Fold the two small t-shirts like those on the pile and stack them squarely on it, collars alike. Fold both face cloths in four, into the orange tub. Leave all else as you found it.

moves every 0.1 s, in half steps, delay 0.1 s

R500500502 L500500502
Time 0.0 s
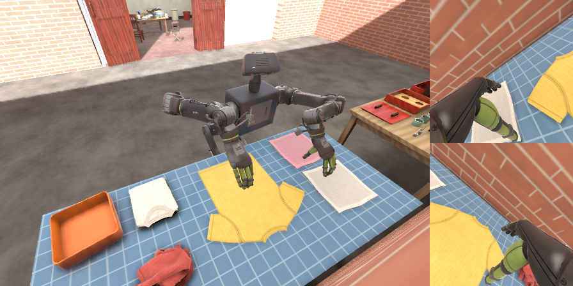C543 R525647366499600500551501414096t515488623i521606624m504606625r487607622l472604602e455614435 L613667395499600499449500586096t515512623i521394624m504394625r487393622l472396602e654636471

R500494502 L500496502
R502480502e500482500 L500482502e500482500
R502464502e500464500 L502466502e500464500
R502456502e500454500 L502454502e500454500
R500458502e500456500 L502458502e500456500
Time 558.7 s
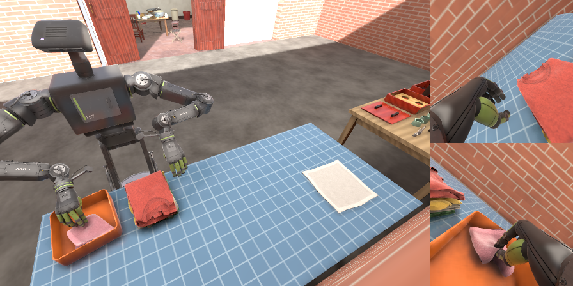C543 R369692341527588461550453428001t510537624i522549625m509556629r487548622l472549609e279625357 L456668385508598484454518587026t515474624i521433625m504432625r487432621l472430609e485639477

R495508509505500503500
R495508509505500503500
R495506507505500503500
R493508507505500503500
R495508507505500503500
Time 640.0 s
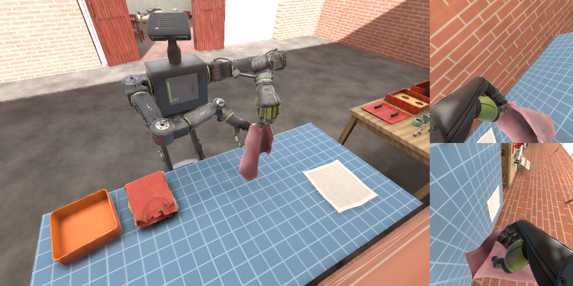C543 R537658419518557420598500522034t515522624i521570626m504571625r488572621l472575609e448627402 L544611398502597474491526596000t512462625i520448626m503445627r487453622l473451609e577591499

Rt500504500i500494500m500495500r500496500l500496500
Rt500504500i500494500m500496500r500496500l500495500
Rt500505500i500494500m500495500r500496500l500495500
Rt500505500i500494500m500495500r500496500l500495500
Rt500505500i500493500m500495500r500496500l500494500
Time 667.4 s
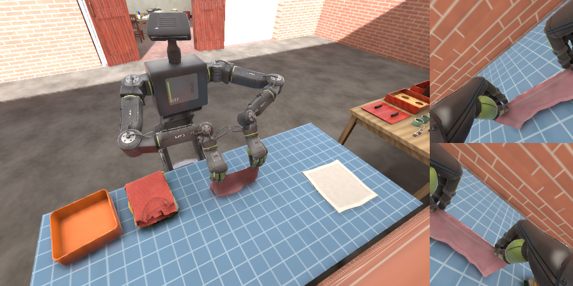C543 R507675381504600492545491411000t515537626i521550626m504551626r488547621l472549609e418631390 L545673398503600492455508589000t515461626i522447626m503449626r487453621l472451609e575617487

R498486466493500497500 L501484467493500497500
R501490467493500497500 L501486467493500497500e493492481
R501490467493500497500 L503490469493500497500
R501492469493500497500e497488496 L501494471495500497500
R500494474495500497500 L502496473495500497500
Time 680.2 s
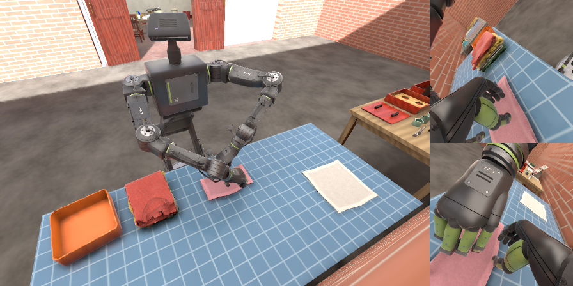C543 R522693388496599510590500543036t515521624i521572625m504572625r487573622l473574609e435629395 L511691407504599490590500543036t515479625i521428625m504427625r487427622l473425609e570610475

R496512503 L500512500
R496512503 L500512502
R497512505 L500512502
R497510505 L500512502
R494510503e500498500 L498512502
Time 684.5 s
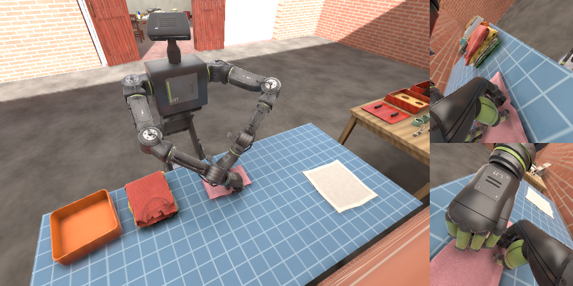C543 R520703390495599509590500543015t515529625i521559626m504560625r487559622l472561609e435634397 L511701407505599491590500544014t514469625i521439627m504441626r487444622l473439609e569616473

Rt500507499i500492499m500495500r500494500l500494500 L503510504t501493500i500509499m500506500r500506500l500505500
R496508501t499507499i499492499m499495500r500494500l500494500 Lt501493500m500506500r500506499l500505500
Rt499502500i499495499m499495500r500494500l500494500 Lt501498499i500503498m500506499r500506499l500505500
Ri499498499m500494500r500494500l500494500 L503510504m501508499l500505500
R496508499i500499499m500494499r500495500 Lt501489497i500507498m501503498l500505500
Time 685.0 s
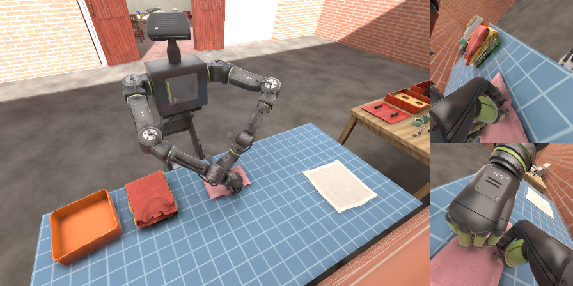C543 R520703390495599509590500543007t515530625i521552626m504554626r487550622l472551610e435634397 L511701407505599491590500543008t514469625i521443626m503448626r487452622l472447609e569616473

Rm500493499 L501508504t503477493i499514496m501505497l500504500
Rt500510497i500494498m500497498 Lt504466487i499519493m501508495
Rt502523493i499488495m501495497 Lt505463484i498520491m501510495
Rt503533487i498482492m501493495 L501510504
Rt504536484i498481491m501491495 Li495517492
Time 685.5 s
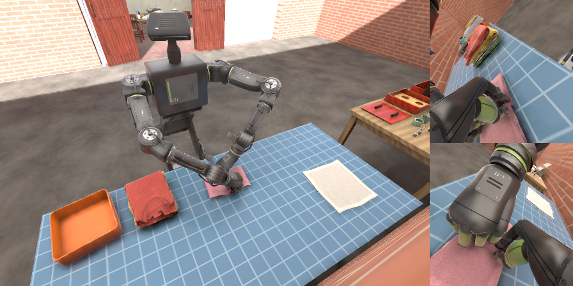C543 R520703390495599509590500543003t516532625i521550625m504551625r487547622l472549610e435634396 L512701407505599491590500544001t515464625i525448626m505447626r487452622l472451609e569616473

hold
Rt503534485
L501508504
Li497518492
R498508498
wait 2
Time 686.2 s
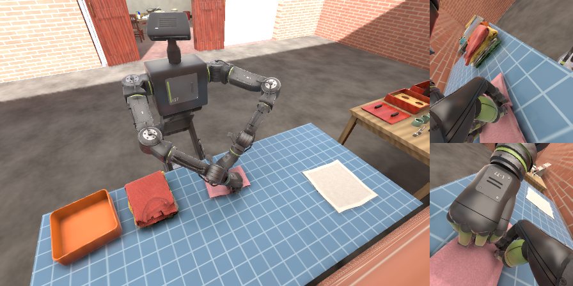C543 R520703390495599509590500543002t516534625i521551626m504551625r487547622l472549610e435634397 L511701407505599491590500543001t513463625i520448626m505447626r487452622l472451609e569616473

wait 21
R498498498 L501500504
R498488498 L501490504
R498482498 L500482502
R496478499 L498478502
R496476501 L496478503
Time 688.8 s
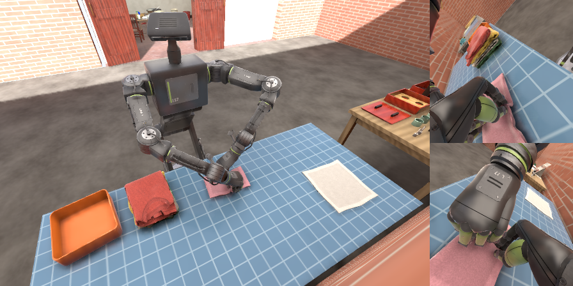C543 R520700390495599509590501543002t516535624i521552626m504551625r487547622l472549610e434632395 L512697407505599491590499543001t513463625i520448626m505447626r487452622l472451609e569614474

R498474500 L498476502
R500464500 L500466502
R500454500 L498454502
R498448500 L498448500e503466508
R498448500e492466491 L498450502
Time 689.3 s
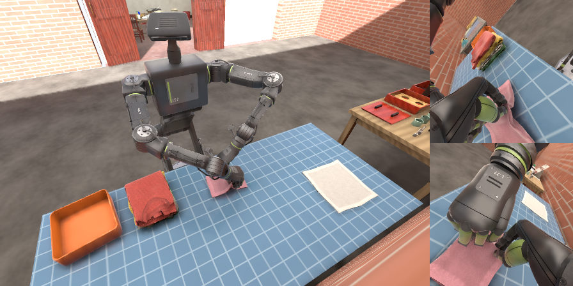C543 R520689390495599509590501543002t516535624i521552626m504551625r487547622l472549610e432627393 L512687407505599491590499543001t513463625i520448626m505447626r487452622l472451609e571608476

R498448502 L498450502500500500500
R498448500 L498448500
R498450500 L498450502
R498446502 L498448500
R498442502 L498442500
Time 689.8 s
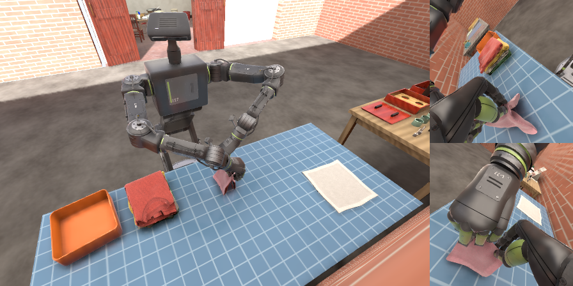C543 R520675390495599509590501543002t516535624i521552626m504551625r487547622l472549610e430618391 L512673408505599491590499543001t513463625i520448626m505447626r487452622l472451609e571601479

R498436502e497460496 L500436500e500468510
R498432502 L500434502e500468512
R498432502 L498432502e497470509
R498432502 L498432500e497472509
R498436500 L498436498e497472509
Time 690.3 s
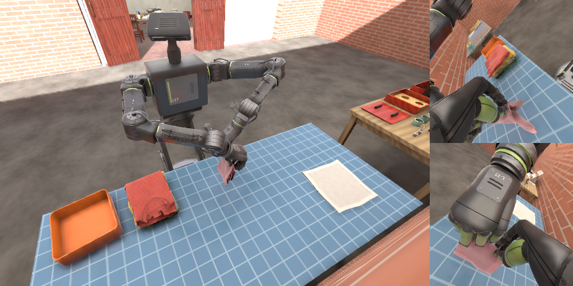C543 R520656390495599509590501543002t516535624i521552626m504552625r487547622l472549610e429608391 L512655408505599491590499543001t513463625i520448626m505447626r487452622l472451609e571593482

R498450500 L498450500e497478507
R498464502 L498464502
R498472502 L500472500
R500474502 L500474500
R498484502 L498484502
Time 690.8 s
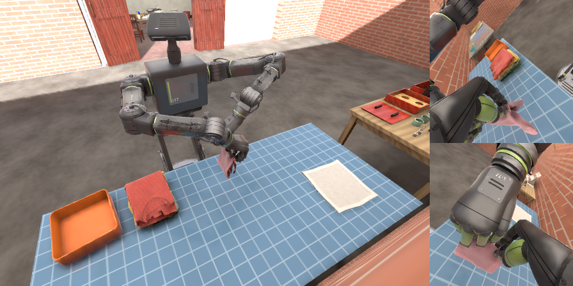C543 R520646390495599509590501543002t516535624i521552626m504552625r487547622l472549610e430603391 L512644408505599491590499543001t513463625i520448626m505447626r487452622l472451609e571589483

hold
hold
L498502500
hold
hold
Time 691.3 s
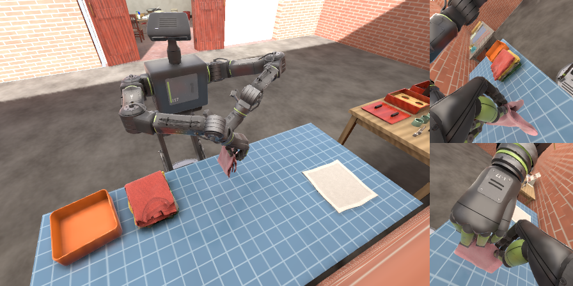C543 R520645390495599509590501543002t516535624i521552626m504552625r487547622l472549610e430602391 L512643408505599491590499543001t513463625i520448626m505447626r487452622l472451609e571588483

hold
hold
hold
hold
hold
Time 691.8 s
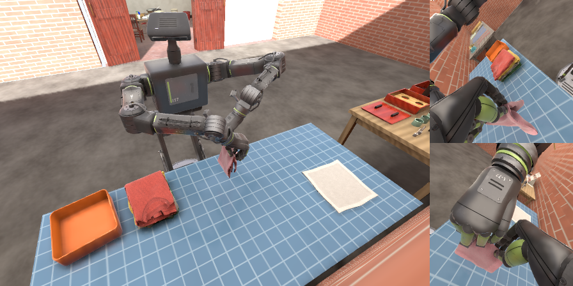C543 R520645390495599509590501543002t516535624i521552626m504552625r487547622l472549610e430602391 L512643408505599491590499543001t513463625i520448626m505447626r487452622l472451609e571588483

hold
hold
hold
hold
hold
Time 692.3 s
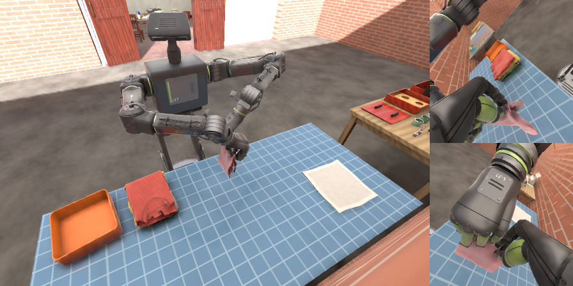C543 R520645390495599509590501543002t516535624i521552626m504552625r487547622l472549610e430602391 L512643408505599491590499543001t513463625i520448626m505447626r487452622l472451609e571588483

hold
hold
hold
hold
hold
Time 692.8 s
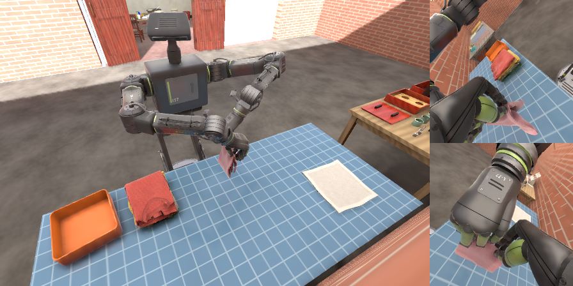C543 R520645390495599509590501543002t516535624i521552626m504552625r487547622l472549610e430602391 L512643408505599491590499543001t513463625i520448626m505447626r487452622l472451609e571588483

hold
hold
hold
hold
hold
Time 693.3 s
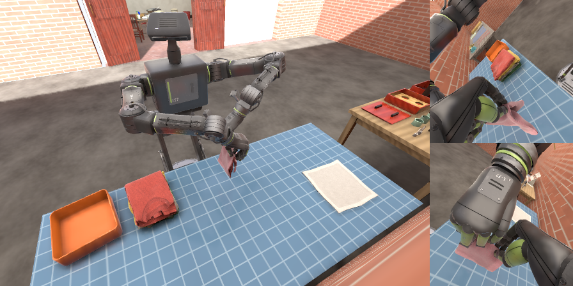C543 R520645390495599509590501543002t516535624i521552626m504552625r487547622l472549610e430602391 L512643408505599491590499543001t513463625i520448626m505447626r487452622l472451609e571588483

hold
hold
hold
B500498500
B500493500
B499485501
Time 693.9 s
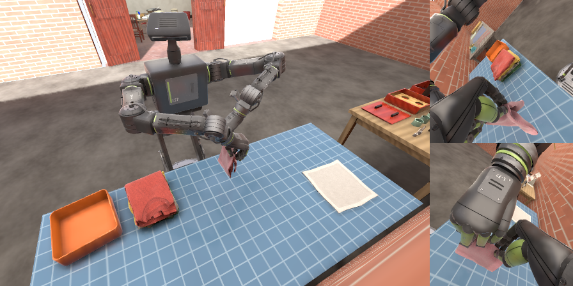C543 R520645390495599509590501543002t516535624i521552626m504552625r487547622l472549610e429602391 L511643407505599491590500543001t513463625i520448626m505447626r487452622l472451609e570588483

B498477501
B498470501
B498464501
B497458502
B497453502
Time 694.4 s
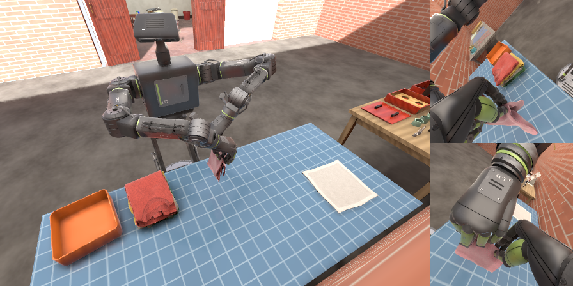C543 R504645383495599509590501543002t516535624i521552626m504552625r487547622l472549610e413602384 L495643401505599491590500543001t513463625i520448626m505447626r487452622l472451609e554588477

B497447502
B496443502
B496439503
B496436503
B496434503
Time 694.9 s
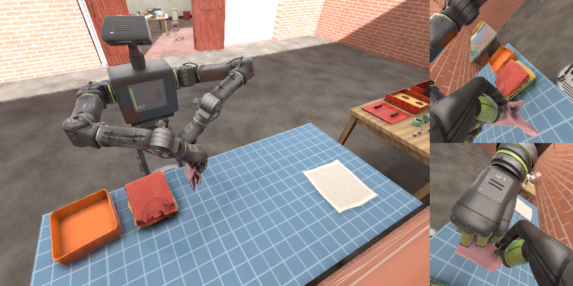C543 R476645371495599509590501544002t516535624i521552626m504552625r487547622l472549610e385602371 L467643389505599491590499544001t513463625i520448626m505447626r487452622l472451609e525588465

B496432502
B496432502
B495431503
B495433503
B496435503
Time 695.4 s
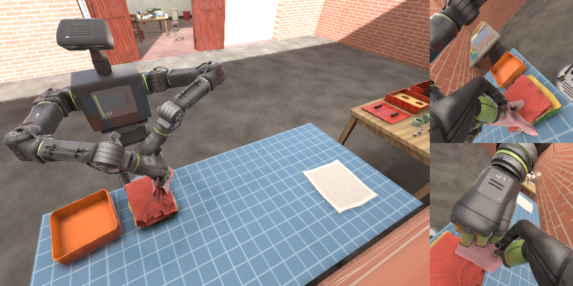C543 R442645357495599509589501545002t516535624i521552626m504552625r487547622l472549610e352602356 L434643374505599491589499545001t513463625i520448626m505447626r487452622l472451609e491588451

B496437502
B496440502
B497444502
B497449502
B497455502
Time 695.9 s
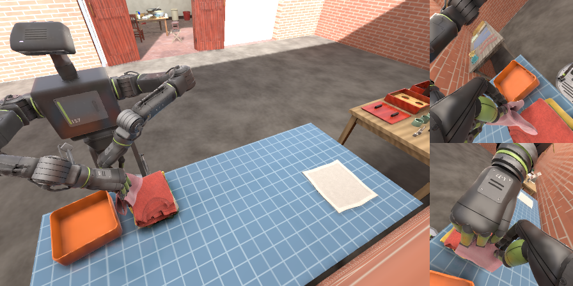C543 R414645344495599509589500546002t516535624i521552626m504551625r487547622l472549610e324602342 L405643361505599491589499546001t513463625i520448626m505447626r487452622l472451609e462588439

B497461502
B498467502
B499473501
B499481501
B499488500
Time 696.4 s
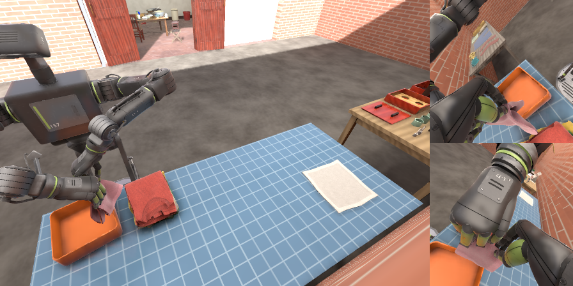C543 R400645337495599509589500546002t516535624i521552626m504551625r487547622l472549610e310602335 L390643354506599491589499546001t513463625i520448626m505447626r487452622l472451609e447588432

hold
hold
hold
hold
hold
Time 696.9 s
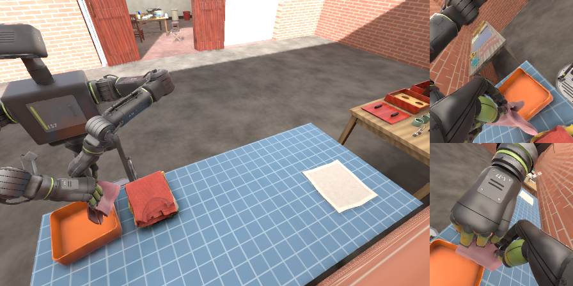C543 R399645337495599509589501546002t516535624i521552626m504551625r487547622l472549610e309602334 L390643354505599491589499546001t513463625i520448626m505447626r487452622l472451609e446588432

hold
hold
hold
hold
hold
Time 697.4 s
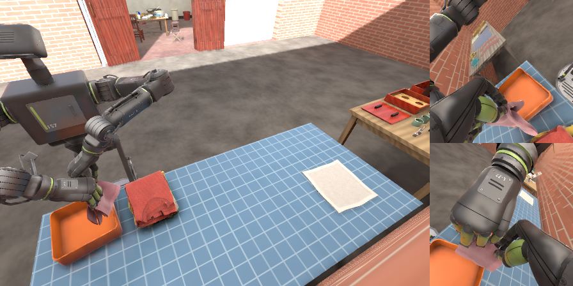C543 R399645337495599509589501546002t516535624i521552626m504551625r487547622l472549610e309602334 L390643354505599491589499546001t513463625i520448626m505447626r487452622l472451609e446588432

hold
hold
hold
hold
hold
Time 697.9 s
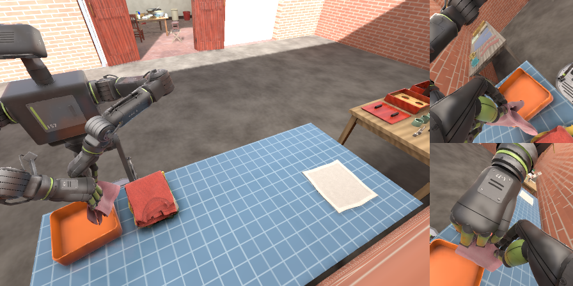C543 R399645337495599509589501546002t516535624i521552626m504551625r487547622l472549610e309602334 L390643354505599491589499546001t513463625i520448626m505447626r487452622l472451609e446588432

hold
hold
hold
hold
hold
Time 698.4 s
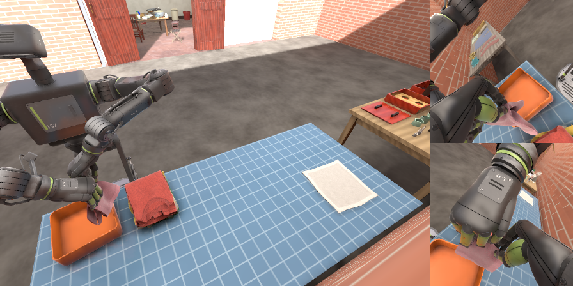C543 R399645337495599509589501546002t516535624i521552626m504551625r487547622l472549610e309602334 L390643354505599491589499546001t513463625i520448626m505447626r487452622l472451609e446588432

hold
hold
hold
hold
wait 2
R495504505500498500500 L495504505500498500500
